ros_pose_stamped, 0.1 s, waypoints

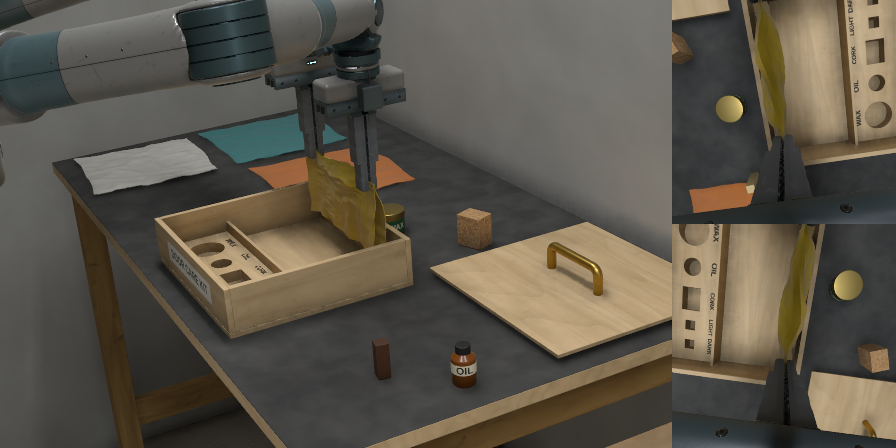R 610 -359 159, 0 0 -100, 100 -1 0, 3. L 610 -172 160, 0 0 -100, -100 1 0, 3. Base. Camera -74 -1775 741, 38 85 -38, 90 -44 -9
right_pose: {position: {x: 0.6101, y: -0.3591, z: 0.1586}, orientation: {x: -0.710, y: -0.704, z: 0.000, w: 0.003}}
right_gripper: {position: 0.0025}
left_pose: {position: {x: 0.6104, y: -0.1720, z: 0.1596}, orientation: {x: -0.704, y: 0.711, z: 0.001, w: 0.000}}
left_gripper: {position: 0.0026}
base: {forward: 0.0000, left: 0.0000, turn_left: 0.000}

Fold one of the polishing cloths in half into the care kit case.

right_pose: {position: {x: 0.6111, y: -0.3591, z: 0.1279}, orientation: {x: -0.708, y: -0.706, z: -0.001, w: 0.000}}
right_gripper: {position: 0.0000}
left_pose: {position: {x: 0.6115, y: -0.1724, z: 0.1282}, orientation: {x: -0.707, y: 0.707, z: 0.000, w: -0.001}}
left_gripper: {position: 0.0000}
base: {forward: -0.0001, left: 0.0003, turn_left: 0.001}
